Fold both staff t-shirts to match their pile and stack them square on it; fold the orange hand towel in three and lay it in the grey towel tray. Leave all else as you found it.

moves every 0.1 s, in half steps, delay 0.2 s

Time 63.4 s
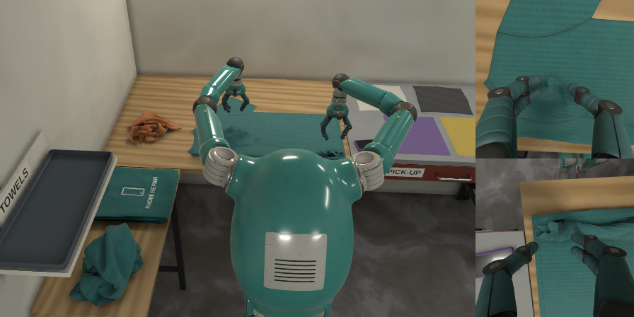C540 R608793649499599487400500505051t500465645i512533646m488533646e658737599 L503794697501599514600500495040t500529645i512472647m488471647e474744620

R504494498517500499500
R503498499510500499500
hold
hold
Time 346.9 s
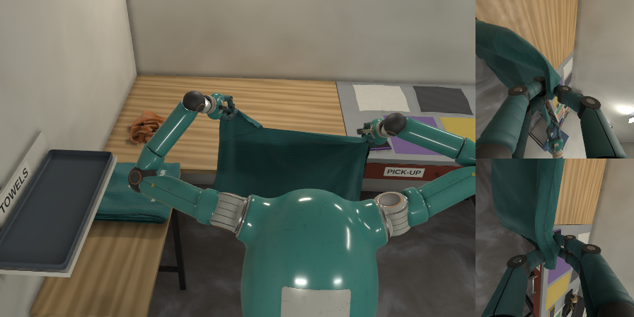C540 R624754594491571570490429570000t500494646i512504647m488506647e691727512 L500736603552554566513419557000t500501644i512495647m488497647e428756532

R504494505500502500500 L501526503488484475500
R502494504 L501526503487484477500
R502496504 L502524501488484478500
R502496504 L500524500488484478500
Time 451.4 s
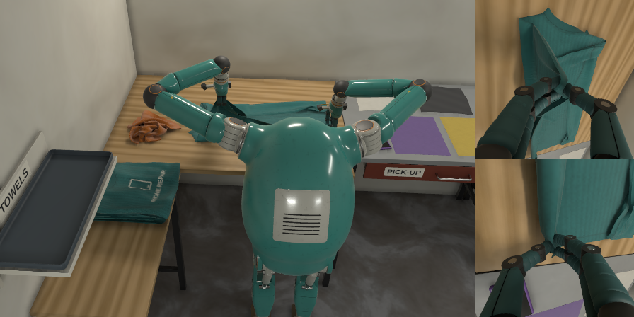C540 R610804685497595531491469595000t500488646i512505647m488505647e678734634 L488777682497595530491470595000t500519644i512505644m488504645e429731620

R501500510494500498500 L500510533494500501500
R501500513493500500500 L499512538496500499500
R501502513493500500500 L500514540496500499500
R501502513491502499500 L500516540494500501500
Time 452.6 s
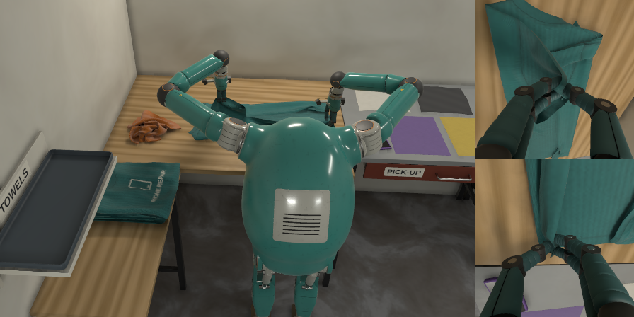C540 R611806693499599512491488599000t500488646i512505647m488505647e671735642 L487790708499598517491483598000t500519644i512505644m488504645e440742640

R500508514493500500500 L496536536494500501500
R500508512493500500500 L497536534496500499500
R501508510493500500500 L498534532496500499500e522512522
R499508509494500498500 L497534529496500499500e523510523
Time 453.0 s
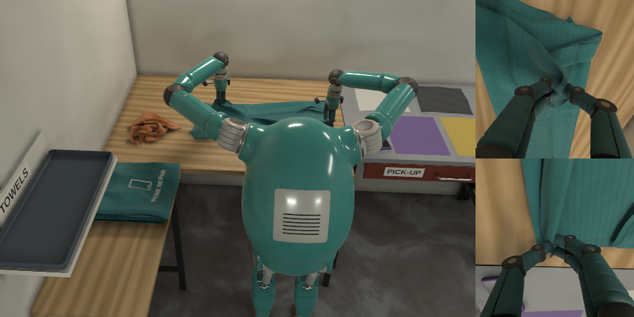C540 R610807695499600506491494599000t500488646i512505647m488505647e668737645 L486798716499599513491487599000t500519644i512505644m488504645e445746646

R499510509494502498500 L498532525496500499500
R500510507496500499500 L497532522496500499500
R501508506496500499500 L497530519496500499500
R499506504496500499500 L499524516496500499500
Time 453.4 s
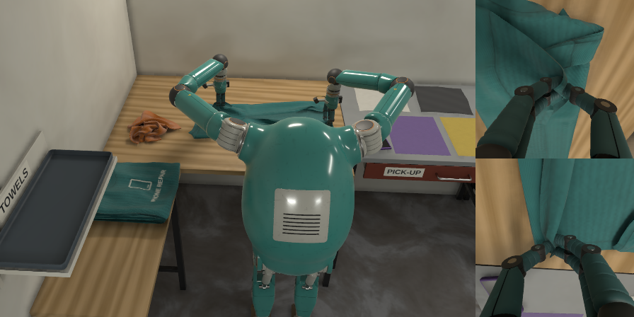C540 R610809697500600502491498600000t500488646i512505647m488505647e666738647 L485805721499600509491491599000t500519644i512505644m488504645e449749650

L499514509
hold
Rm500480489 L500500500
hold
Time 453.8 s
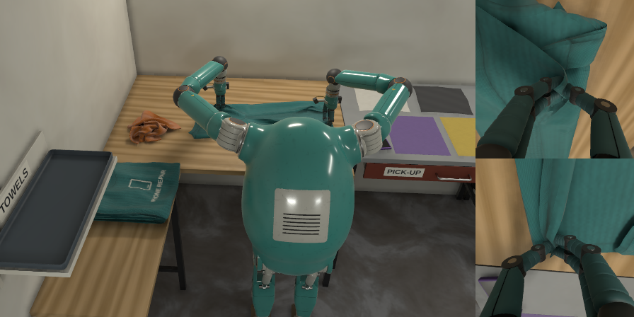C540 R610810697500600500491500600000t500488646i512505647m488505647e664739648 L485808723500600507491493599000t500519644i512505644m488504645e452751652

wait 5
R502502501t500525486i500481490m500482490 L499502502i500502499m500503498
Rt500513493i500494495m500494495 Lt500498499i500492501m500493500
R501504503t500496498i500511499m500511499 L499504502t500503501i500481502m500482501
Rt500487500i500519500m500519500 L501504503t500505502i500477502m500478501
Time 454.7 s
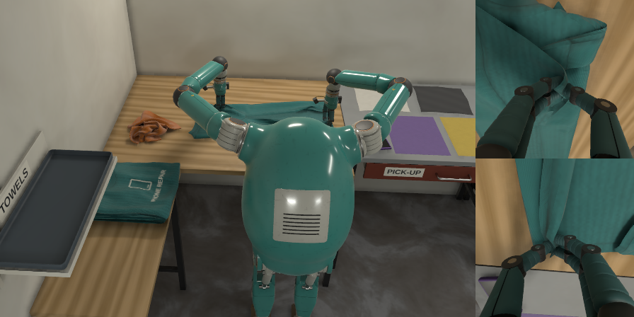C540 R610810698500600500491500600000t500488646i512505647m488505647e665739648 L485808723500600507491493599000t500519644i512504644m488503645e452751652

R500504500t500484501i500520501m500520501 L501504503i500479502m500478502
R500504500i500514501m500514501 L501504503i500486501
Rt500495500i500505500m500505500
R499502502499500502500t500499500 L500504500m500497500
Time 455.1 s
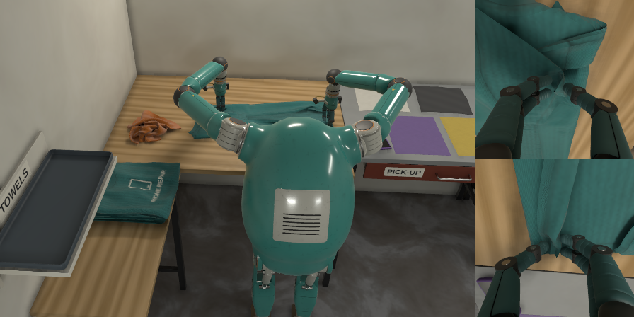C540 R610811698500600500491500600028t500477645i512522647m488522647e664740648 L485809723500600507491493599024t500523645i512482646m488482646e452752652

Rt500501500
L500502500
hold
hold
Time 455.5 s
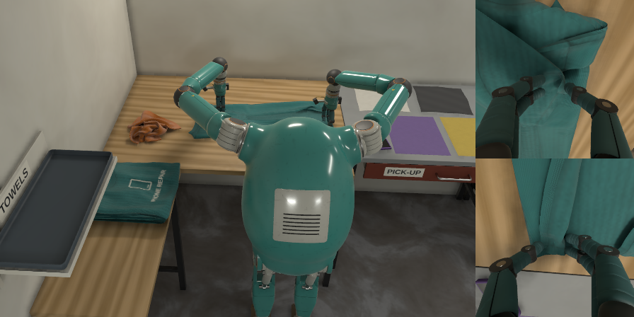C540 R610811698500600500491500600033t500475646i512525646m488525647e664740648 L485810724499600507491493599029t500524646i512477646m488477647e452752652

R500500507 L499500504
R500500514 L499500509
R498502521 L498500513499500502500
R497502522501500498500 L497502515
R498500525 L499500516
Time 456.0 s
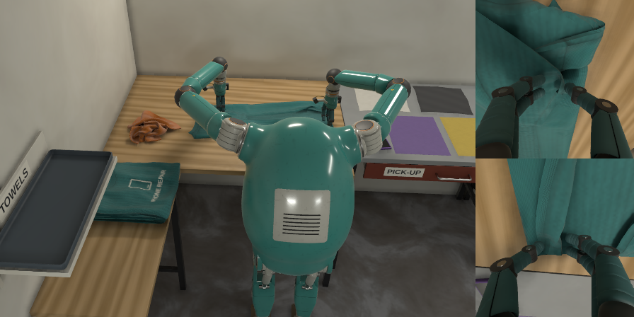C540 R610811701500600499491500600033t500475646i512525646m488525647e663741649 L485810726499600507491493599029t500524646i512477646m488477647e454752653

R498498525 L499500516
R497500527e480498513 L498500518
R497500529 L498502518
R499500535 L498500521
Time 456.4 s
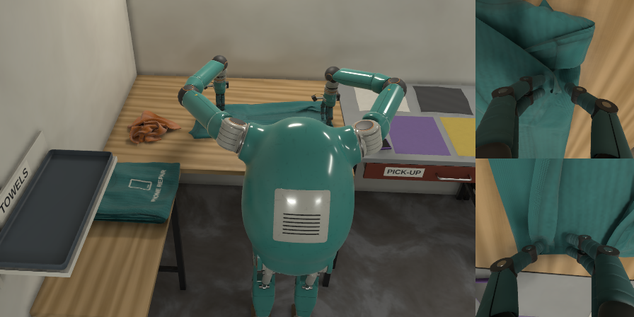C540 R609811707500600500491500600033t500475646i512525646m488525647e659741651 L484810729499600507491493599029t500524646i512477646m488477647e457753655

R497500537 L497498522500500500500
R496500536 L499498523
R497500534 L497498522
R497500529 L500498519
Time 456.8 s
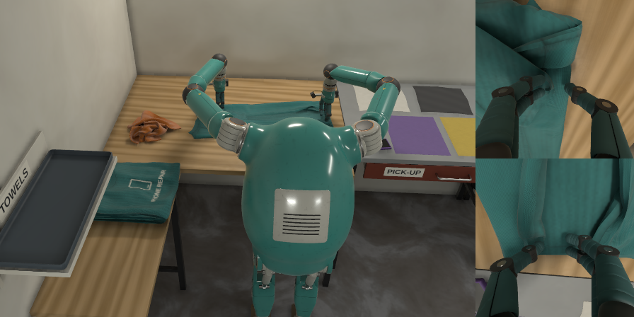C540 R609811713500600500491500600033t500475646i512525646m488525647e654742654 L484810733499600506491494599029t500524646i512477646m488477647e462753658

R499500523 L499498516
R500496519 L498494513
R499490516 L498488511
R498480513 L499482509
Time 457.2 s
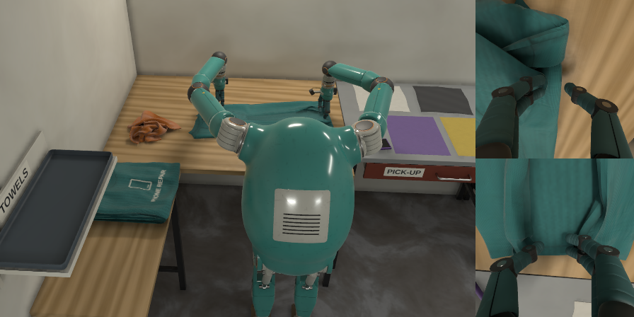C540 R608811719500600499491501600033t500475646i512525646m488525647e649744657 L484809737499600506491493599029t500524646i512477646m488477647e466752661

R499476509 L500478507
R498474506 L501476506
R498472506 L499476504
R499472504 L499474504
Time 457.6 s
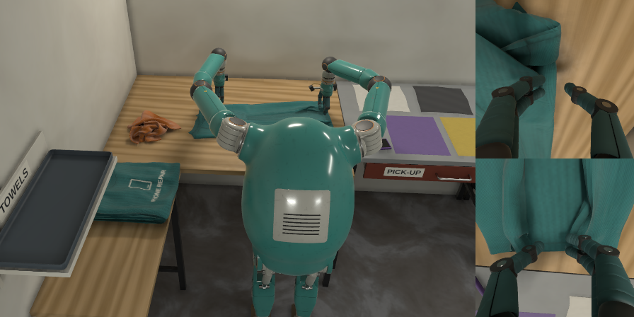C540 R608806721500600500491500600033t500475646i512525646m488525647e647742657 L484805739499600507491493599029t500524646i512477646m488477647e469750662

R499476502 L501476503
R500486500
L500496500
hold
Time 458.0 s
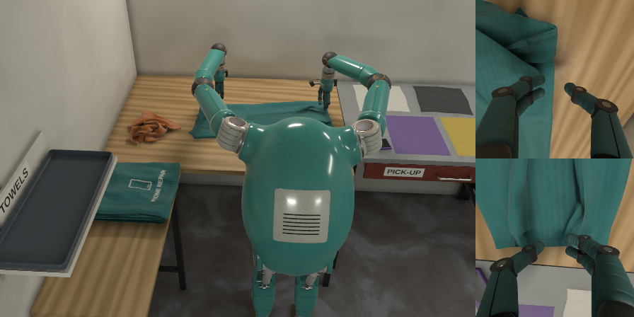C540 R608801721500600500491500600033t500475646i512525646m488525647e646740657 L484800739499600507491493599029t500524646i512477646m488477647e470748662

hold
R488500500t500491500i500508500m500508500 L507500490t500508500i500492500m500492500
R476500496t500483500i500517500m500517500e488494504 L514500478498500499500t500517500i500483500m500484500
R467500495t500476500i500524500m500524500e482490505 L519500472t500524500i500476500m500476500
R463500495t500481500i500520500m500520500e483496503 L521500468497500501500
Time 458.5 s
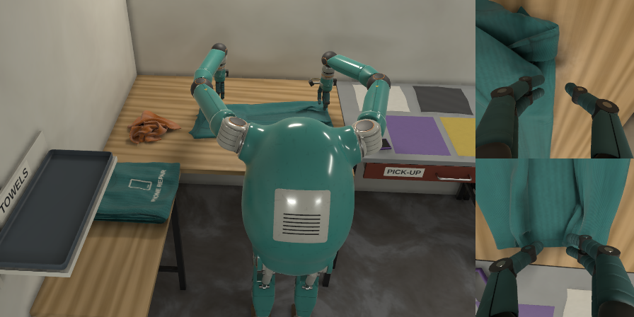C540 R605801721500600500491500600053t500464646i512534647m488534647e645740658 L485800736499600506491494599049t500534646i512468647m488468647e467748661

R460500495e481500507 L524500468497500501500e477496487
R460502495 L525502466497500498500e479496491
R459500497 L522500467497500498500
R457502496 L523502465
